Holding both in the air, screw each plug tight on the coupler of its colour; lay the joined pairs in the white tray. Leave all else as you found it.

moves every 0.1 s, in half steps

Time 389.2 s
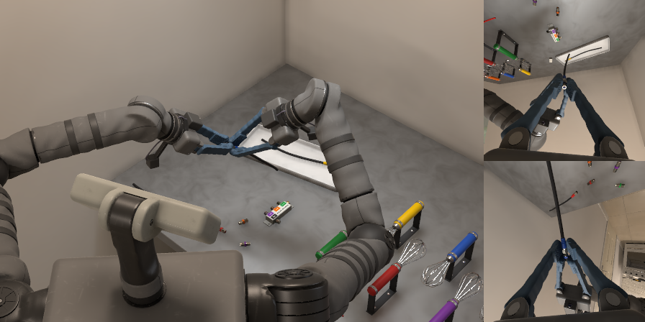C542 R484811607423563512517539410010e555814532 L481806604562567541468474591008e363765545

L500500500602608565500
L500500500600608565500
L500500500600608565500
L500500500600608565500e500498500
L501500498600608565500e500498500
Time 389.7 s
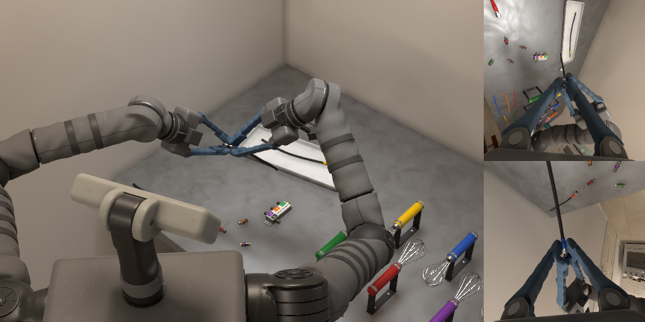C542 R484811607423563512518539410010e555814532 L481806604562567540548427548008e363766546

L501500498601608563500e498498499
L501500498601608563500
L500500500601608563500
L500500500600608565500
L500500500600608565500
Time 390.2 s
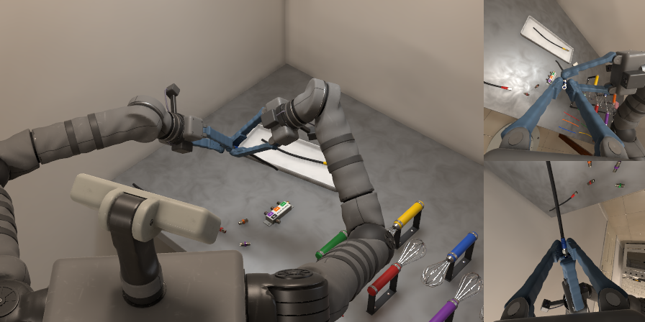C542 R484811607423563512518539410010e555814532 L481806604562567540577456454008e363766546

L500500500600608565500
L500500500599606562500
L500500500577582547500
L498500499548550529500
hold
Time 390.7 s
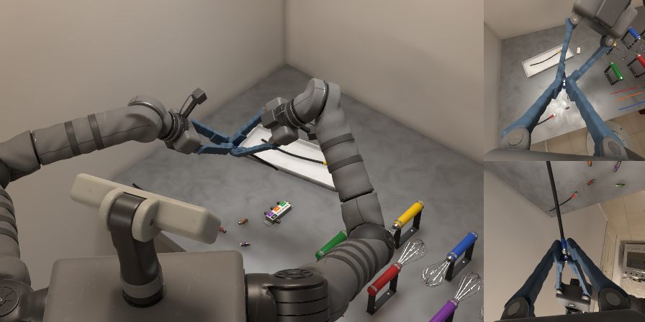C542 R484811607423563512518539410010e555814532 L481806604562567540537521409008e363768546

L500500500508508506500
hold
L500500500
L500500500500500500510
L498500499498498499509
